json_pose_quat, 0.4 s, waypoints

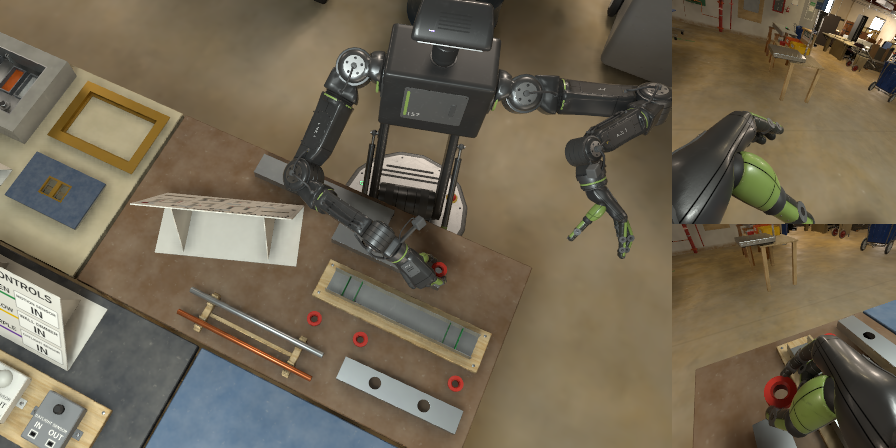R 488 89 169, -37 52 -77, 83 56 -1, 23, tips 14 20 125, 15 72 125, 6 45 63, -10 43 56, -22 42 51. L 423 425 356, 78 -13 -61, -19 -98 -4, 96, tips 15 12 123, 21 -106 124, 4 -106 125, -13 -107 122, -28 -104 102. Base. Camera 1012 -84 1710, -36 -7 -93, -18 98 0
{"right": {"position": [0.488, 0.089, 0.169], "rotation": [0.301, -0.441, -0.831, -0.152], "gripper": 0.023, "thumb": [0.014, 0.020, 0.125], "index": [0.015, 0.072, 0.125], "middle": [0.006, 0.045, 0.063], "ring": [-0.010, 0.043, 0.056], "little": [-0.022, 0.042, 0.051]}, "left": {"position": [0.423, 0.425, 0.356], "rotation": [0.024, 0.893, -0.095, 0.438], "gripper": 0.096, "thumb": [0.015, 0.012, 0.123], "index": [0.021, -0.106, 0.124], "middle": [0.004, -0.106, 0.125], "ring": [-0.013, -0.107, 0.122], "little": [-0.028, -0.104, 0.102]}, "base": [0.000, 0.000, 0.000]}

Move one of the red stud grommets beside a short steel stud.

{"right": {"position": [0.453, 0.192, 0.070], "rotation": [0.312, -0.366, -0.867, -0.133], "gripper": 0.008, "thumb": [0.015, 0.033, 0.123], "index": [0.016, 0.060, 0.123]}, "left": {"position": [0.422, 0.425, 0.356]}}
